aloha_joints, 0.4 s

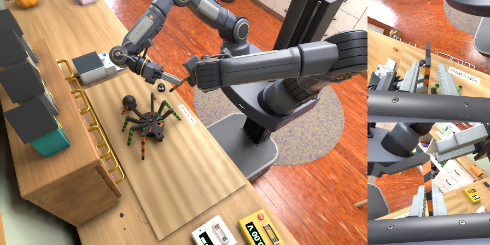R joints -4 50 -2 68 -140 -108 -161, 462 -37 210, -65 71 -28, 50 67 55, 10. L joints 4 27 29 90 -163 -73 -151, 416 4 257, -29 -68 -67, -26 73 -63, 30. Torso joints 514. Base. Camera 769 497 821, -31 -49 -82, -85 53 0
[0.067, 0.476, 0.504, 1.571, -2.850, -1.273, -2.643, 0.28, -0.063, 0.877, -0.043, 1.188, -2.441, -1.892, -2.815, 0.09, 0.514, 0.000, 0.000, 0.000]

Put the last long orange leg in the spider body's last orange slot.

[0.038, 0.489, 0.506, 1.651, -2.837, -1.149, -2.636, 0.28, -0.063, 0.877, -0.043, 1.187, -2.441, -1.892, -2.815, 0.00, 0.514, 0.000, 0.000, 0.000]
